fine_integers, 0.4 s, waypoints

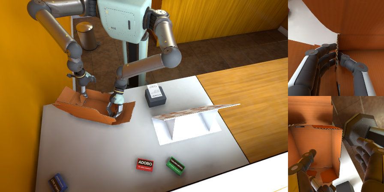R 512 -83 903, -11 0 -99, -97 -20 11, 99, tips 0 -59 145, 23 57 147, 0 58 147, -23 57 147. L 615 125 839, 75 1 -66, 1 -100 1, 0, tips 0 9 144, 23 -6 146, 0 -5 146, -23 -5 147. Base. Camera 987 420 1713, -55 -15 -82, -32 95 4
51217,-8274,90297,23793,-19373,-1259,9927,0,-5918,14502,2303,5744,14678,0,5779,14711,-2303,5735,14677,61524,12515,83916,28610,225,12954,0,0,890,14389,2303,-591,14588,0,-547,14609,-2303,-509,14652,0,0,0

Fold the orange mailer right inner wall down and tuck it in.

50878,-6716,86120,21217,-19124,-3560,9913,0,-5937,14493,2303,5774,14674,0,5811,14706,-2303,5769,14672,61569,12524,83809,28548,264,13007,0,0,-1920,12619,2303,774,13867,0,1053,13868,-2303,1246,13787,-17,2,-4
